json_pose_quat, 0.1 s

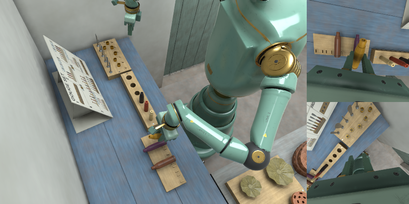R 498 -263 1016, 6 -2 -100, -34 -94 -1, 26. L 461 278 906, 23 -2 -97, 13 -99 5, 24. Base. Camera 621 643 1814, -16 -50 -85, -98 21 6
{"right": {"position": [0.498, -0.263, 1.016], "rotation": [0.002, 0.985, -0.172, 0.032], "gripper": 0.026}, "left": {"position": [0.461, 0.278, 0.906], "rotation": [0.020, 0.991, 0.068, 0.113], "gripper": 0.024}, "base": [0.000, 0.000, 0.000]}

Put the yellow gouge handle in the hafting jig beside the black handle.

{"left": {"position": [0.467, 0.230, 0.929], "rotation": [0.022, 0.979, 0.052, 0.194], "gripper": 0.000}}
